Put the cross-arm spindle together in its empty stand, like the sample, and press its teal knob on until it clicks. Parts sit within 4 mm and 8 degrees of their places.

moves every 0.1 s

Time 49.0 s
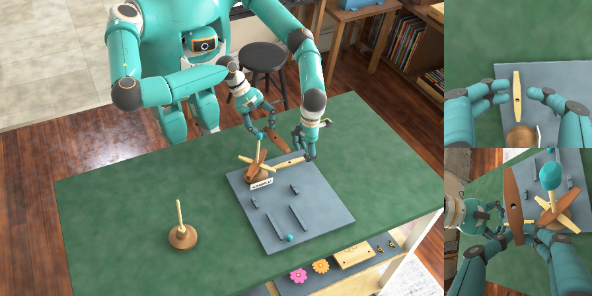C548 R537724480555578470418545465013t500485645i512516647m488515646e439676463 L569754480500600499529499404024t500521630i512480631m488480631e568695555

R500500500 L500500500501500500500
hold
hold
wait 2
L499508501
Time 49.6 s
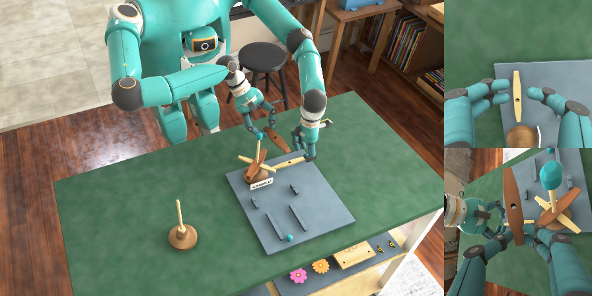C548 R537724480555578470417545465013t500485645i512516647m488515646e439676463 L569754480500600500529500404024t500521630i512480631m488480631e567695555

L499514501
L499515501
L500513500499500501500
L500512501
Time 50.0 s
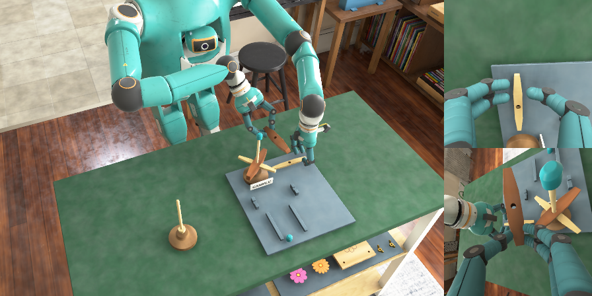C548 R537724480555578470417545465013t500485645i512516647m488515646e439676463 L569760480499600499529500404024t500521630i512480631m488480631e567697555

L500510500
L500506500
hold
hold
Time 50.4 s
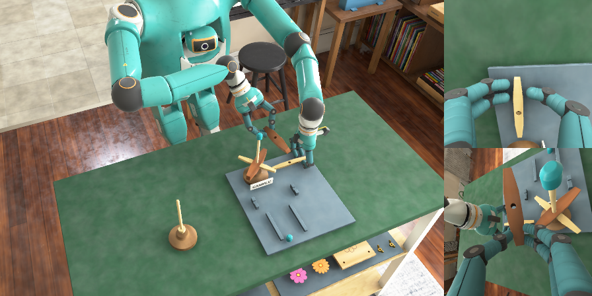C548 R537724480555578470417545465013t500485645i512516647m488515646e439676463 L568763480499600499529499404024t500521630i512480631m488480631e566699555

hold
Lt500495500i500505500m500505500
Rt500521490i500481492
Lt500495500i500505500m500505500
Lt500497500i500505500m500505500
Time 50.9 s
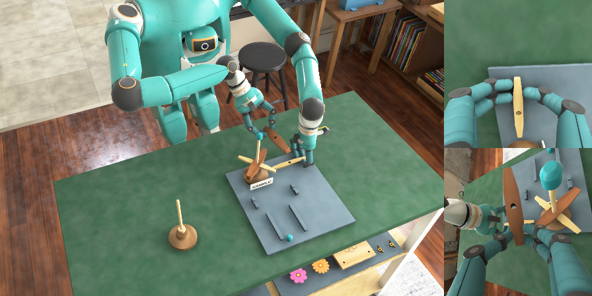C548 R537724480555578470417545465013t500485645i512516647m488515646e439676463 L569763480499600499529499404014t500516630i512485631m488485631e566699555

Lt500497500i500505500m500505500
Lt500497500i500505500m500505500
Lt500501500i500505500m500501500
Lt500499499i500501499m500502499
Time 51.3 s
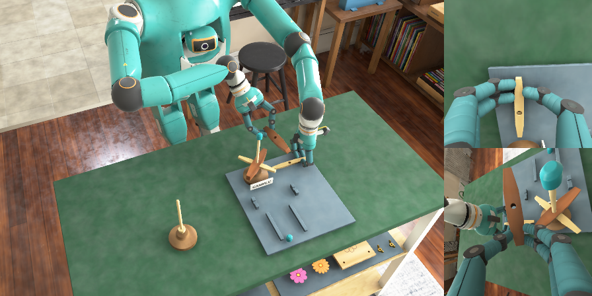C548 R537724480555578470417545465013t500485645i512516647m488515646e439676463 L569763480499600499529499404010t500515630i512489632m488488631e566699555

Lt500497497i500502498m500503498
Lt500493496i500503497m500505497
Li500504497
Lt500493497i500505498m500506498
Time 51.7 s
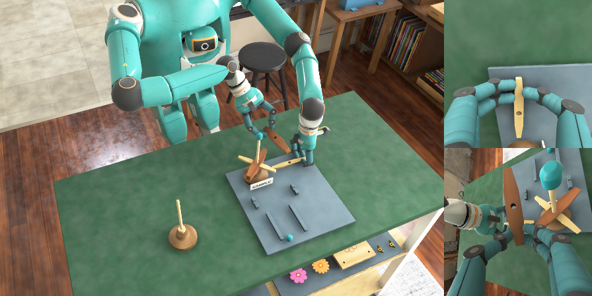C548 R537724480555578470417545465013t500485645i512516647m488515646e439676463 L569763480499600499529499404008t500514629i512489630m488489631e566699555

hold
hold
L500497500m500506497
L500494500
